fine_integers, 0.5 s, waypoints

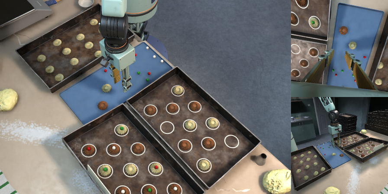R 192 -705 959, 2 0 -100, -86 50 -2, 52. Base. Camera 534 -1454 2111, -16 52 -84, 95 31 1
19241,-70519,95905,-15570,27117,-159,5200,0,0,0

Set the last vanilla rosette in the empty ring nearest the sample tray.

11935,-70499,93350,-15789,27177,-64,5200,9,-4,1
